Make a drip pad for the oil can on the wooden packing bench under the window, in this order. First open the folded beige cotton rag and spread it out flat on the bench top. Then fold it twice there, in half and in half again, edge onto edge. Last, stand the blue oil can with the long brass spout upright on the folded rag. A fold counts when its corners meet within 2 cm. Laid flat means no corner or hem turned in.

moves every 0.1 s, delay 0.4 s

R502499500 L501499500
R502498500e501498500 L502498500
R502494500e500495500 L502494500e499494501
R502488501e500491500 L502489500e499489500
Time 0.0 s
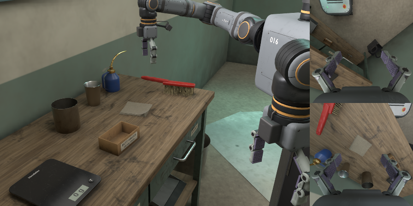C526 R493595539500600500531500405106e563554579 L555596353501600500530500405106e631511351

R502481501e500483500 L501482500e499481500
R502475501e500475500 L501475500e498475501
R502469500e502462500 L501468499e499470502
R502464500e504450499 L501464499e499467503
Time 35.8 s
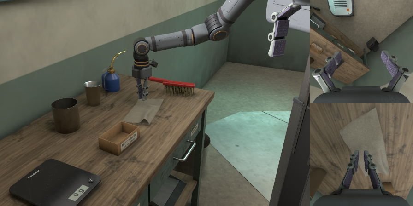C526 R486639540500600501578500438014e565565546 L555540353501600500530500405106e631455351

R506500466500486500500
hold
R502500493
hold
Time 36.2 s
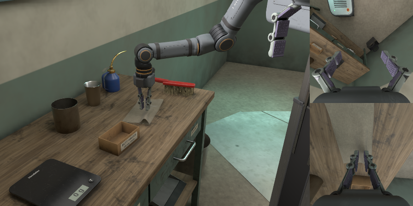C526 R489639516500600500594500466014e568572533 L555540353501600500530500405106e631455351

hold
hold
R501502500
R501505500500501501500
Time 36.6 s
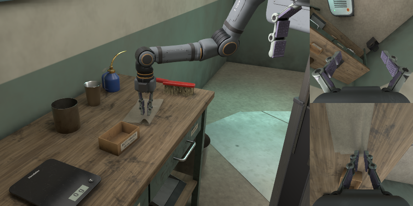C526 R490640507500600501597500478014e569574526 L555540353501600500530500405106e631456351

R501509500500501502500
R501512501
R501514501500501502500
R501515501
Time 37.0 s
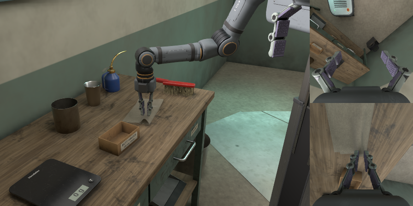C526 R490640507500600500598500478014e569574526 L555540353501600500530500405106e631456351

R501514500
R501513500
R501510500
R500508500500500500512
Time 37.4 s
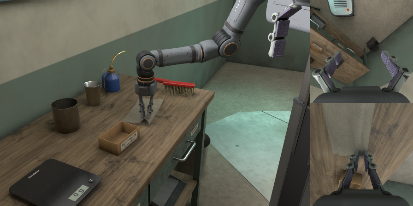C526 R490643507499600501597502477014e569575526 L555540353501600500530500405106e631456351

R498504501
R495501502499500499525
R493501503
R491501503499500499524
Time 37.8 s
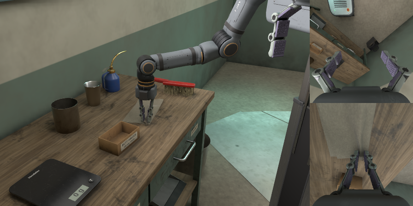C526 R490648507498600500597502477014e569575524 L555540353501600500530500405106e631456351

R490501503
R490502503500500499521
R490502503
R490503503500500500520
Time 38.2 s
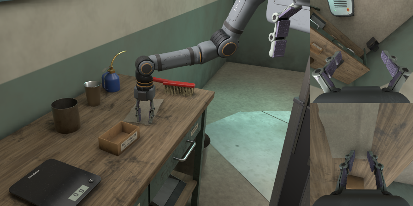C526 R488649508499600500597501477041e567574524 L555540353501600500530500405106e631456351

R490503503
R491504503
hold
hold
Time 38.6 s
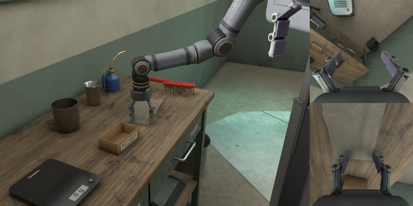C526 R485649508500600500597500477067e564573523 L555540353501600500530500405106e631456351

hold
hold
hold
R501496501500500499500
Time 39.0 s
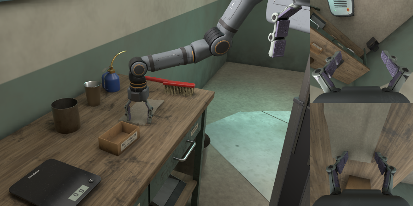C526 R482650509499600500597501477078e560572522 L555540353501600500530500405106e631456351

R501490502500501499488
R502482507500506499500
R503477514501513499463
R507476526501524499500
R510479539501536499462
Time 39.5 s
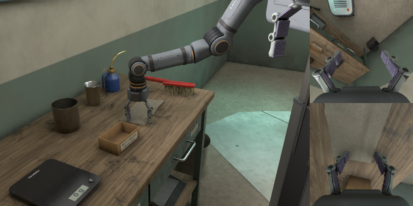C526 R482650509499600500597501477077e560572522 L555540353501600500530500405106e631456351

R513484549500546500500
R514489556500552500500
R515494559500554500500
R515496560500556500500
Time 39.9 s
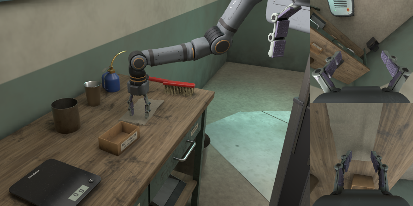C526 R483644513500600500593500463048e562572526 L555540353501600500530500405106e631456351

R516499560500556500500
R515500560500556500500
R515501558500555500500
R514502555500552500500
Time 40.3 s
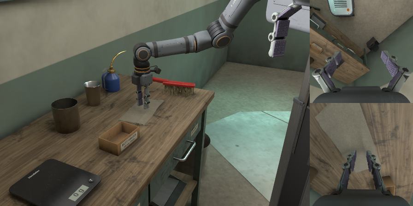C526 R487641530500600500561500421030e566569539 L555540353501600500530500405106e632456351

R512502545500543500500
R509501534500533500500
R506500521500520500500
R503500511
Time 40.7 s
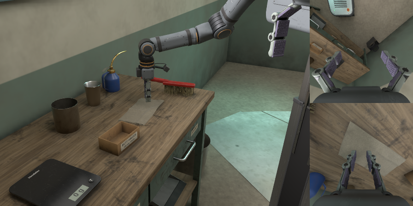C526 R491641547500600500508500400030e569563552 L555540353501600500530500405106e631456351

hold
hold
hold
R502501500500502500500
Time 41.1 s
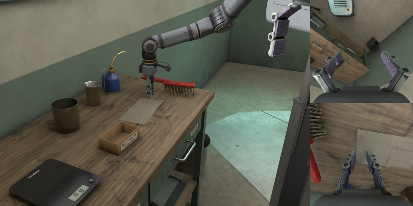C526 R494642558501600500474500403030e571558558 L555540353501600500530500405106e631456351

R502504501499503501500
R503509501498505501500
R503513502497506502500
R503515501497506502500
R502514501497505502500
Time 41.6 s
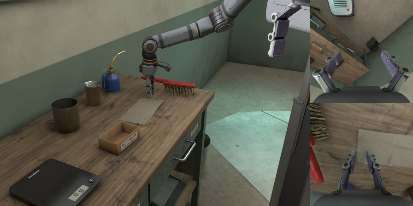C526 R494642559501600500472500404030e571558559 L555540353501600500530500405106e631456351

R502511501
R501507501
R501504500
R501501500500500500470
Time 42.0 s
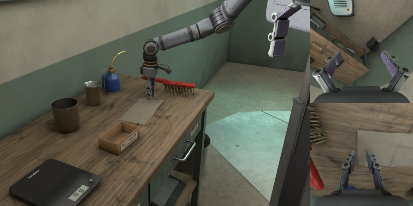C526 R495646559499600497467497406030e571558558 L555540353501600500530500405106e631456351

R502501500
R502501499
hold
R502501500
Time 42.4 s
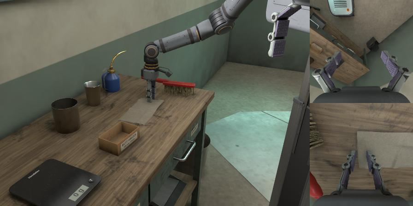C526 R495649559498600496464495407030e571559557 L555540353501600500530500405106e631456351

hold
hold
hold
hold
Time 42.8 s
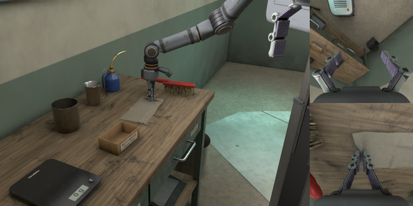C526 R495649559498600495464495407007e571559557 L555540353501600500530500405106e631456351

R501496498501500500500
R500489496502500499500
R498478492503500499500
R495468487503500498500
R493461480503500499500
R491459474
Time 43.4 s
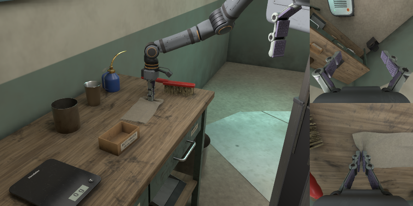C526 R495649559498600496464495407004e571559557 L555540353501600500530500405106e631455351

R489462466502500499500
R486467461
R484474456
R483481453
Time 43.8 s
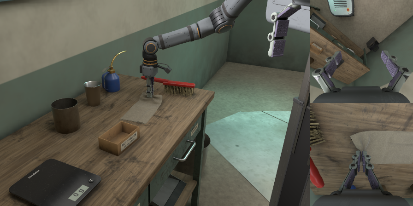C526 R494643557499600498464498407004e571558559 L555540353501600500530500405106e631455351

R482490450
R482498450
R482507450
R483514452
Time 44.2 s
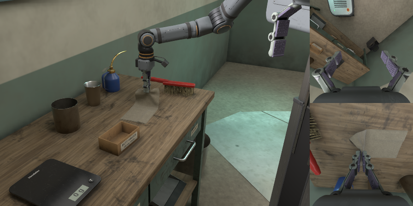C526 R490631545500600501464501407004e569559556 L555540353501600500530500405106e631455351

R485520457
R487525462
R490526470
R493526477
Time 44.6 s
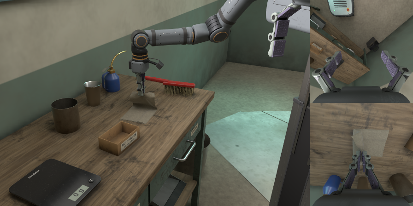C526 R484629530500600500464501407004e564565544 L555540353501600500530500405106e631456351

R495521484
R497515490
R499509495
hold
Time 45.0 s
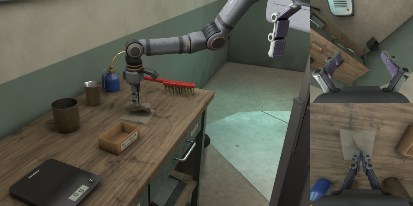C526 R480635519501600501464501407004e559569530 L555540353501600500530500405106e631456351

hold
R501499500
hold
hold
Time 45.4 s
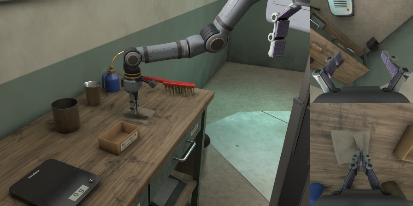C526 R478642514500600501464501407004e557569525 L555540353501600500530500405106e632456351

R501499500500500500513
hold
hold
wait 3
R501499501499500500521
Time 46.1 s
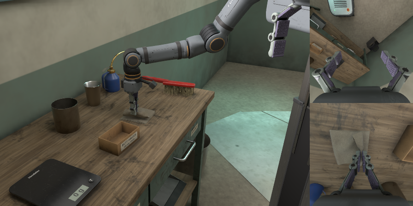C526 R477643514500600501464501407006e557569525 L555540353501600500530500405106e631456351

hold
hold
hold
hold
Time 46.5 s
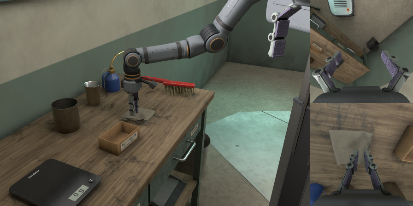C526 R477643514500600501464501407017e556569524 L555540353501600500530500405106e631456351

R501497500
R501493500
R501487500
R501483501500500500503
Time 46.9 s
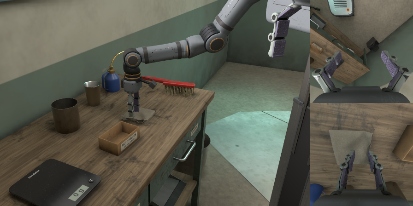C526 R477643514500600500464500407038e556569525 L555540353501600500530500405106e631456351

R501481501500500500503
R501484501500500500503
hold
hold
